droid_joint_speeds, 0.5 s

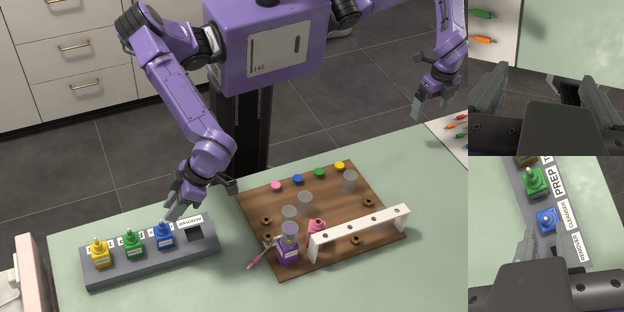R joints 151 35 11 94 -39 -96 156, 496 -463 1019, -12 -49 -86, -96 27 -2, 26. L joints 152 69 31 117 -42 -101 67, 432 338 982, 0 0 -100, 0 -100 0, 94. Torso joints 711. Base. Camera 1214 -629 1971, -62 28 -73, 41 91 0

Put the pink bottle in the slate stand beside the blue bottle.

[-0.02, -0.08, 0.33, 0.23, -0.20, 0.17, -0.16, 0.42, 0.00, 0.00, 0.00, 0.00, 0.00, 0.00, 0.00, 0.00, 0.000, 0.000, 0.000, 0.000]
